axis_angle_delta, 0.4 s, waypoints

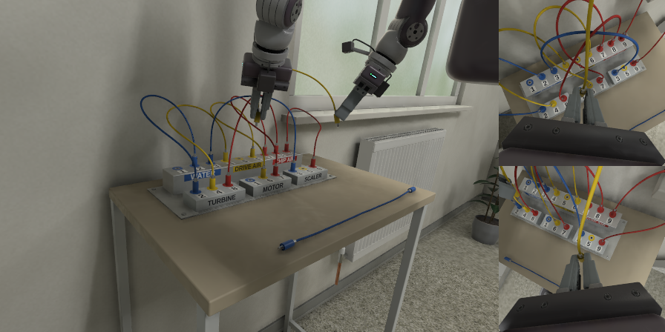R 454 -157 197, 40 29 -87, 57 -82 -1, 11. L 525 57 199, 42 -23 -88, -59 -80 -7, 11. Base. Camera 10 507 284, 73 -62 -30, -63 -78 6

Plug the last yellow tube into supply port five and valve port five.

right position: 6.8 1.1 -6.5; rotation: 0.52 -0.80 0.31 14.3; gripper: 0.0
left position: 9.7 -3.4 -5.4; rotation: -0.76 -0.61 -0.23 15.3; gripper: 0.0
base: 0.0 0.0 0.0
